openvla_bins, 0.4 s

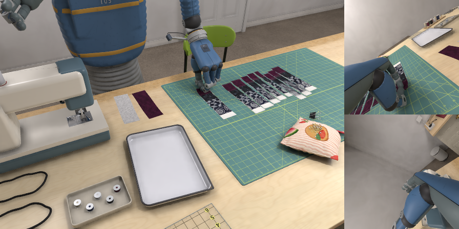R -362 -333 724, 59 50 -63, -76 62 -22, 154, tips 26 -17 196, 37 167 198, 7 168 200, -22 168 194. L 144 -113 1223, 7 85 53, -43 -45 78, 0, tips 30 -62 176, 34 -83 178, 11 -69 105, -19 -66 93. Camera 691, -1 -78 -63

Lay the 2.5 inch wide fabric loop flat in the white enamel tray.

128 128 128 128 128 128 255 128 128 128 128 128 128 128 128 128 128 128 128 129 125 124 126 128 128 0 128 128 128 128 128 128 128 126 127 128 127 127
